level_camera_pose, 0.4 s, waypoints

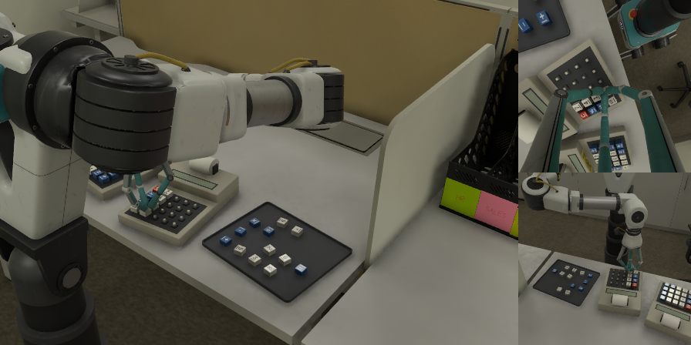R -234 760 1035, 0 100 1, -100 0 0, 3, tips 0 -9 199, 7 4 199, -6 4 199. Camera 821, 1 55 84, 100 -1 0
R441690509500600501400500500003t500500500i500500500m500500500

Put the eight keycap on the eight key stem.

R477688489500600501409500541029t500488501i511506501m488507501
